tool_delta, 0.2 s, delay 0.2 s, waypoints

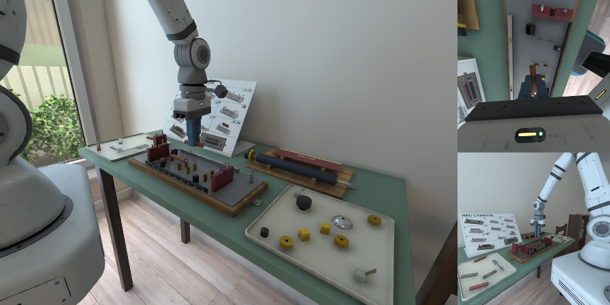R -92 194 567, -1 100 0, -43 0 -90, 11. Base. Camera 307, 1 37 93, 100 -4 0

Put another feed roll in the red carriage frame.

R536514524500501518489 B500500500
